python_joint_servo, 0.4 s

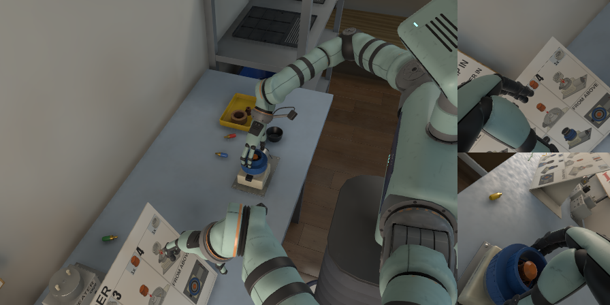R joints 57 63 -66 108 105 -54 -13, 432 -147 102, 1 -2 -100, 24 97 -1, 70, tips 13 -1 105, 20 80 105, 5 82 105. L joints -6 111 21 132 102 -70 74, 382 326 308, 0 0 -100, -100 0 0, 81, tips 13 10 103, 18 -89 104, 3 -90 105. Torso joints 315. Base. Camera 168 637 990, 28 -63 -73, -93 -37 -4
right.servo_j([0.995, 1.098, -1.150, 1.883, 1.826, -0.937, -0.224])
right.gripper.move(0.070)
right.move_thumb(0.013, -0.001, 0.105)
right.move_index(0.020, 0.080, 0.105)
right.move_middle(0.005, 0.082, 0.105)
left.servo_j([-0.111, 1.929, 0.368, 2.309, 1.782, -1.222, 1.288])
left.gripper.move(0.081)
left.move_thumb(0.013, 0.010, 0.103)
left.move_index(0.018, -0.089, 0.104)
left.move_middle(0.003, -0.090, 0.105)
torso.move(0.315)
base.move(0.000, 0.000, 0.000)

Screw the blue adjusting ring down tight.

right.servo_j([1.099, 0.887, -1.140, 1.523, 2.439, -1.571, -0.993])
right.gripper.move(0.067)
right.move_thumb(0.013, 0.000, 0.105)
right.move_index(0.020, 0.077, 0.105)
right.move_middle(0.005, 0.078, 0.105)
left.servo_j([-0.110, 1.924, 0.369, 2.310, 1.783, -1.226, 1.288])
